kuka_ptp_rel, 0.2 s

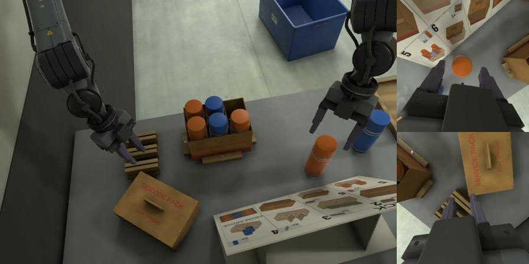R joints 77 38 -97 56 -55 11 59, 650 -308 145, 21 27 -94, 78 -62 0, 30. L joints 89 17 -122 48 -40 22 90, 714 174 181, 26 -27 -93, -71 -71 0, 73. Torso joints 578. Base. Camera 1050 -126 819, -54 -1 -84, 14 98 -10

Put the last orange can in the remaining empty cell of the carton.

R: PTP_REL {A1 -0.01, A2 0.07, A3 0.00, A4 0.09, A5 -0.01, A6 -0.03, A7 0.01}
L: PTP_REL {A1 -1.00, A2 -0.29, A3 0.00, A4 -0.88, A5 0.52, A6 -0.07, A7 -0.32}
